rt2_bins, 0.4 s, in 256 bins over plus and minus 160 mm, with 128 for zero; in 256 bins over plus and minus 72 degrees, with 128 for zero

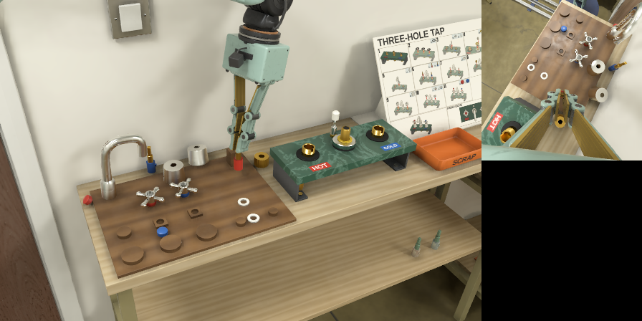R 990 288 107, -22 -9 -97, -36 93 -1, 7. Camera 588 -576 720, 35 74 -57, 91 -42 1

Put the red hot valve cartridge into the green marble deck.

0 148 118 154 129 128 84 255
